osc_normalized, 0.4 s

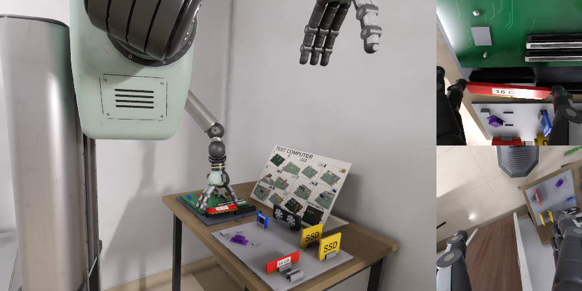R 385 -142 574, 0 0 -100, 0 100 0, 126, tips 0 -75 145, 23 74 147, 0 74 147, -23 74 147. L 330 437 44, 7 -24 -97, 97 25 1, 126, tips 0 76 145, 23 -95 135, 0 -73 147, -23 -94 135. Base. Camera 91 -561 482, 21 96 -18, 98 -20 5

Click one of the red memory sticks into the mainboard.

[0.000, 0.000, 0.000, 0.000, 0.000, 0.000, -1.00, 0.000, 0.000, 0.000, 0.000, 0.000, 0.000, 0.000, 0.000, 0.000, 0.000, 0.000, 0.000, 0.032, 0.013, 0.068, 0.187, 0.055, 0.072, -0.84, 0.000, 0.000, 0.000, 0.000, 0.000, 0.000, 0.000, 0.000, 0.000, 0.000, 0.000, 0.000, 0.000, 0.000, 0.000]
